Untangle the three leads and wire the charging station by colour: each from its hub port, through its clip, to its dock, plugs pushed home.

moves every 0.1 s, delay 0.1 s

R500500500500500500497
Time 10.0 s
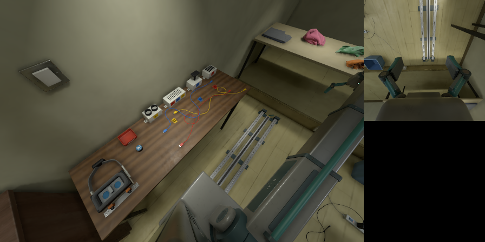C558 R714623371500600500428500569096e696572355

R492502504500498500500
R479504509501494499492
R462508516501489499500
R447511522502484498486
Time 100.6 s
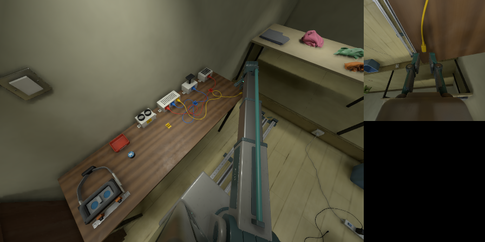C558 R625677442521597513446500584022e606621410

R500518500
R500517500
R500512500
hold
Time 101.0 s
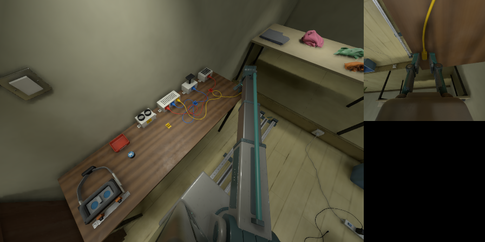C558 R625684442521597514444500583022e606628410

hold
R500501500500500500478
hold
hold
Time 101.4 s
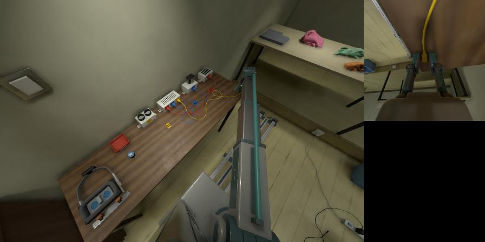C558 R625685442521597514444500583022e606629410

hold
hold
hold
hold
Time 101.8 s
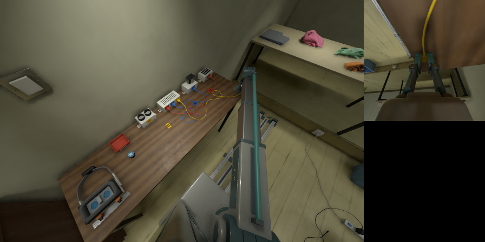C558 R625685442521597514444500583012e606629410

hold
R498486499
R494473495500499500500
R476470483500491500500
R457480469500482500500
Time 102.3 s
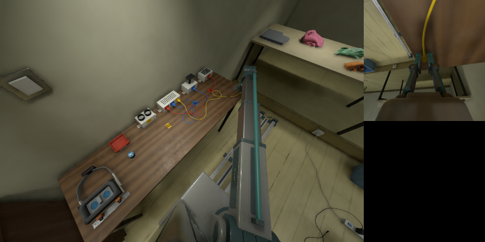C558 R625682441521597514443500582012e605626409

R442491459500475500500
R436496454500472500500
R435499452500471500500
R435500452500472501500
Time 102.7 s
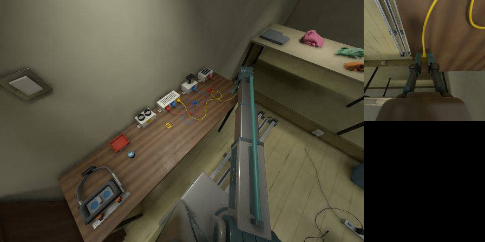C558 R608676429517597519425500566012e592621394

R434500453500472501500
R434500453500472501500
R434500452499472500500
R434500452499472500500
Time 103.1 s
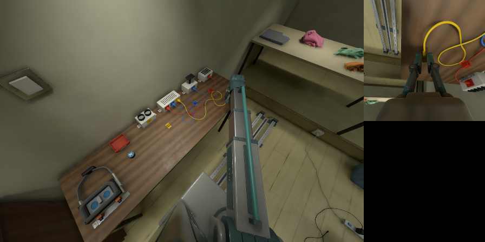C558 R586676412509597523407500537012e576621374

R435499452499472500500
R434499452500472501500
R435499452500472501500
R435500452500472501500
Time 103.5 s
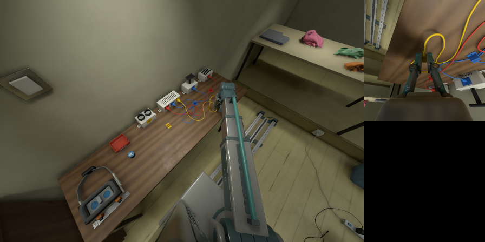C558 R563676395502597525400501505012e560621356

R435500452500472500500
R434500452500472500500
R434500452499472500500
R435500452499472501500
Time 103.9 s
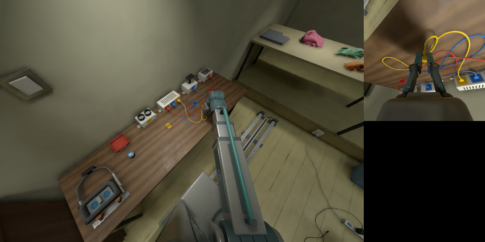C558 R541676378494597524404501472012e545621339

R435499452499472501500
R435499452500472501500
R434499452500472501500
R434499454500471501500
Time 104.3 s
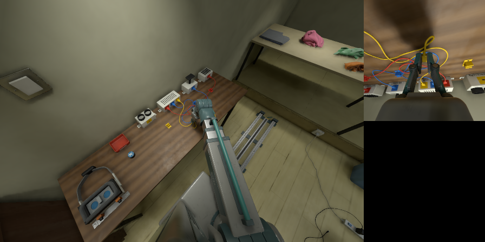C558 R519676361486597520419501442012e531620325

R436498463499468501500
R439496477499464500500
R452494499499460500500
R467493519500458501500
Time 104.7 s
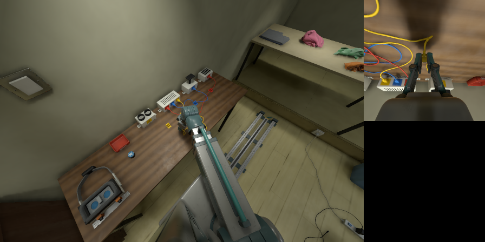C558 R497675348480597514446501416012e517620316

R481491538500457501500
R489490550500457501500
R493490557500457500500
R494491555500457500500
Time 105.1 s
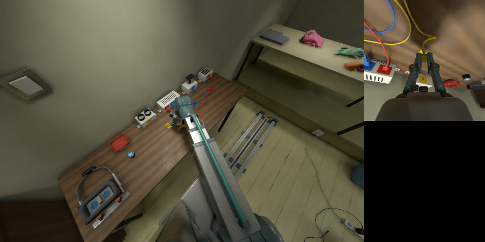C558 R487672357475597502493500400012e510618332

R493498536500457500500
R490506514500457500500
R488513491500458500500
R484516478501461500500
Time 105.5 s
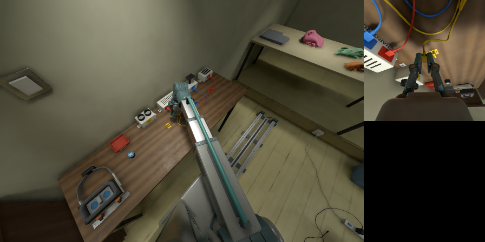C558 R485671371478597489543500410012e505616353

R477516469500473500500
R471514464500486500500
R469511465
R473507471
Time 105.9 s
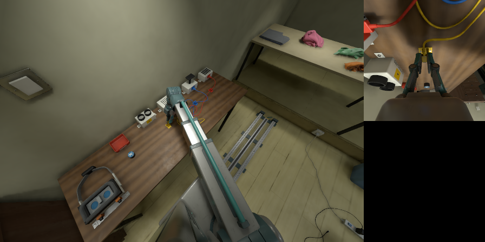C558 R478677362483597482572500430012e497621349

R483504482
hold
hold
hold
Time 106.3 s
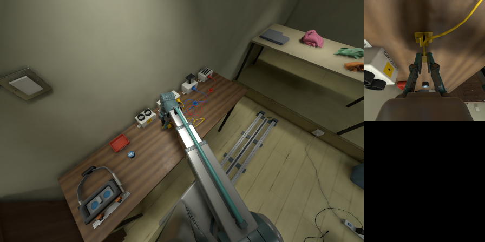C558 R471678354483597482572500431012e491623342

R501501499498491501500
R502501498496481503500
R502502498495474504500
R502501498494472504500
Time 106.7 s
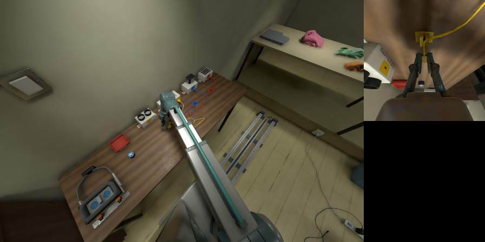C558 R471679354484596478580500441012e491623343

R503501498494473503500
R503501498494475502500
R502501499496483501500
R501500499498491501500
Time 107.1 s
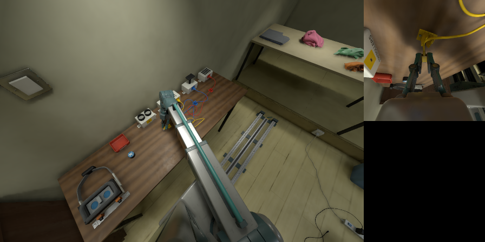C558 R472679353489594467595500468012e489625349

R500500500
hold
hold
R501503499497503501500
R503505497494507502500
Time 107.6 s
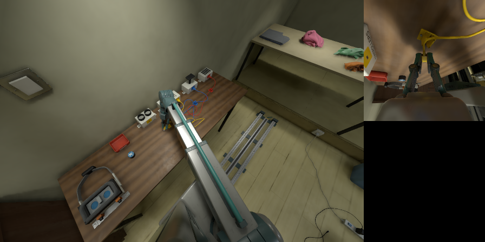C558 R472679353490593465596500473012e488625350

R502508498491510503500
R501510500491512503500
R498511502492513503500
R498511502494514503500
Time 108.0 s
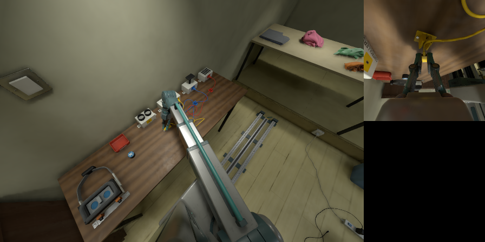C558 R473681352484590459593500464012e492629353

R499508501496510502500
hold
hold
hold
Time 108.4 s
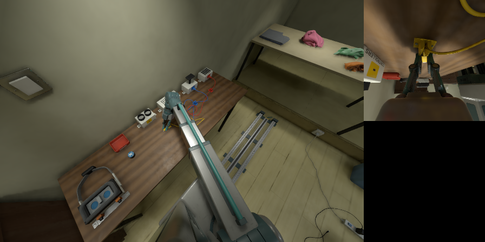C558 R472684353476587456588500452012e495632355

R500498502497502502500
R501495504494504503500
R502492506492505505500
R503491507492505505500
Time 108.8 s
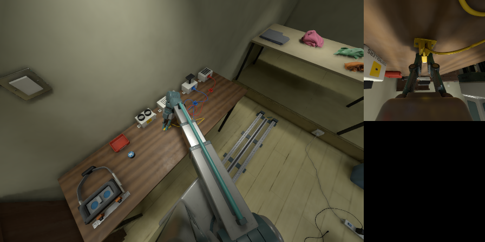C558 R472683354473584454587500450012e496633356

R504492508492505505500
R504493507493504505500
R503496505495503503500
hold
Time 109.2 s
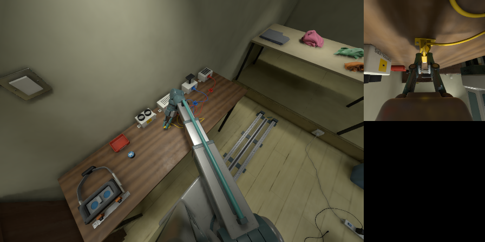C558 R473681356465578448584500445012e501634362

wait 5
R499500500
hold
hold
R498502498500501501500
R496504497500503500500
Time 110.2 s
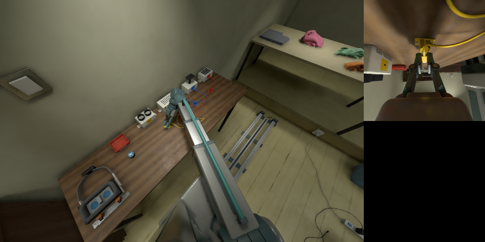C558 R473680356465577447583500444012e501634363

R495506495501504500500
R495507495502504499500
R495507495504504498500
R495507496505503496500
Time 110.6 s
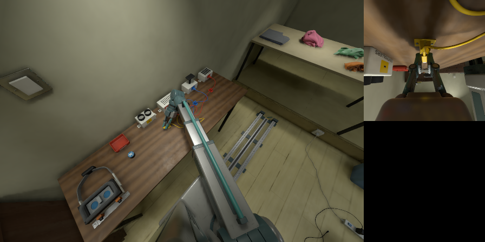C558 R472682355463578449581500441012e501635360

R497505497504502497500
hold
hold
hold
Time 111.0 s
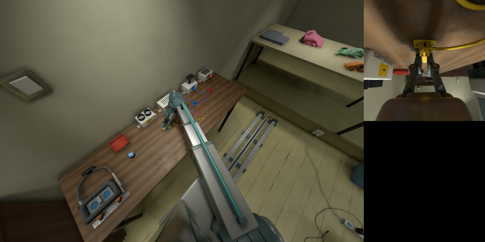C558 R471684354465581454579500439012e500635357

R495501497499511506500
R492501495499522511500
R490500494502532512500
R490500496507536509500
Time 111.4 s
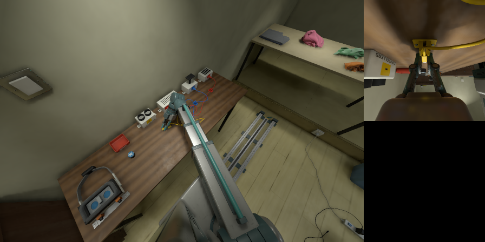C558 R470684353456579457573504432012e503636354

R489499498510538506500
R490498499512539503500
R490498500513539502500
R491498500513539501500
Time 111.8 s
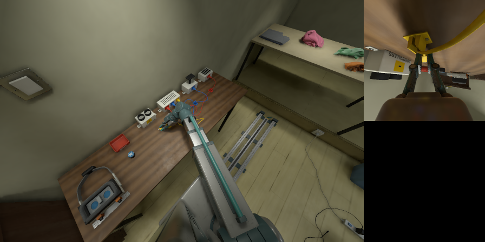C558 R466684352437577488537516408012e510636335

R490498501513539499500
R490499501512538498500
R488499501512537496500
R488498501511535496500
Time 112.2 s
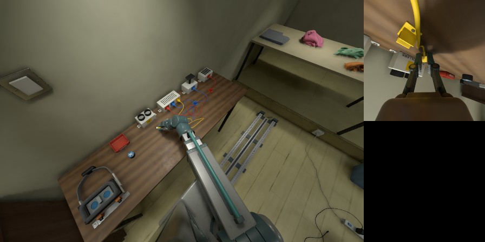C558 R463683352442576528493530405012e507636314

R487497501511532496500
R487498500510530495500
R488499500509530495500
R488499501508531494500
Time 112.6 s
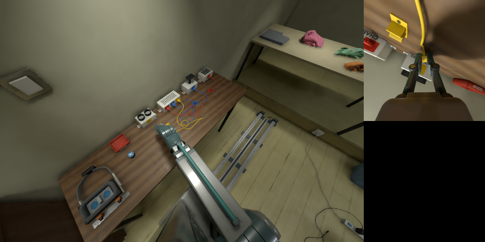C558 R459683352462573557460543419012e494637300

R489498501508531494500
R493498502506522495500
R497498501504512498500
hold
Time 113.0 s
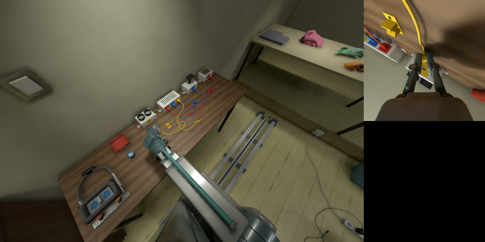C558 R455683352489569572439552440012e478639294

hold
hold
hold
R500498500493500500500
